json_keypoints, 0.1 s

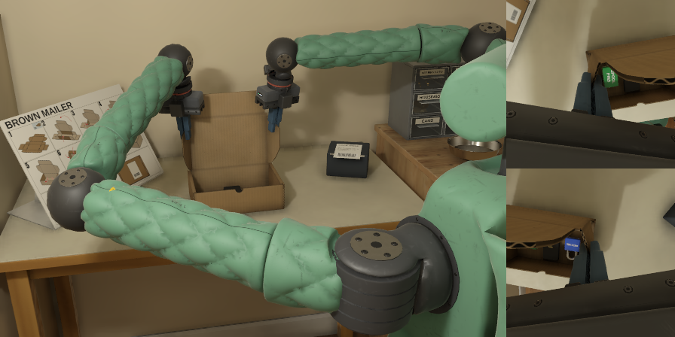R 823 41 191, 21 3 -98, 14 -99 -1, 2. L 881 273 190, 17 -12 -98, -59 -81 0, 2. Camera -534 713 698, 84 -38 -38, -42 -91 -2
{"right": {"points": [798.2, 36.6, 308.6, 821.4, 51.7, 191.3, 824.5, 29.8, 191.2]}, "left": {"points": [861.0, 287.9, 307.2, 874.5, 264.3, 189.8, 887.7, 282.3, 189.8]}}

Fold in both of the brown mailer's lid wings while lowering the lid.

{"right": {"points": [785.3, 55.0, 305.4, 817.6, 62.6, 189.5, 814.6, 39.8, 189.4]}, "left": {"points": [840.6, 277.8, 304.0, 866.4, 256.4, 188.2, 874.4, 278.0, 188.3]}}
